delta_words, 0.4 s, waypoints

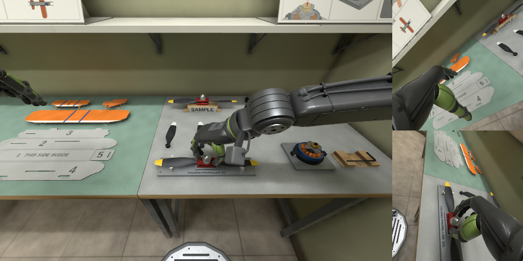R 33 339 247, 1 100 1, -84 0 54, 35, tips 15 22 124, 24 71 125, 6 72 125, -10 40 66, -22 40 59. L -369 175 230, 0 100 0, 0 0 -100, 96, tips 15 12 123, 21 -106 124, 4 -106 125, -13 -107 122, -28 -104 102. Base. Head 0 43. Camera 394, 0 68 73, 100 0 0

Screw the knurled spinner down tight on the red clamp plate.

R down 1 away 2 ccw 37 open 1t500500500i500501500m500501500r500500500l501499501 L right 0 B500500500 E500500
